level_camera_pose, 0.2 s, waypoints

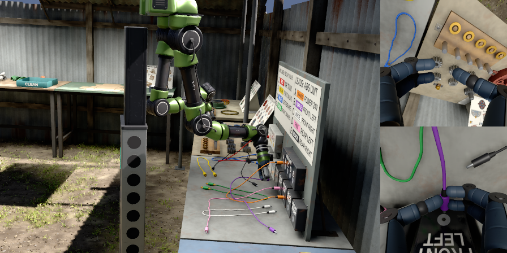R 398 714 1845, 16 99 0, -5 1 100, 4, tips 0 -9 125, 12 11 130, -12 12 130. L 148 574 2414, 24 96 9, -35 0 94, 24, tips 0 21 129, 12 -20 130, -12 -20 131. Base. Camera 766, 1 24 97, 100 -5 0
R600679711516599500495501600004t500500500i500500500m500500500 L537643854524596509465500594024t500500500i500500500m500500500 B500500500

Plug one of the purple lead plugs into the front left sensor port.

R601678711515599501496500600000t500514491i500486492m500486491 L537643854525596509465500594025t500500499i500499500
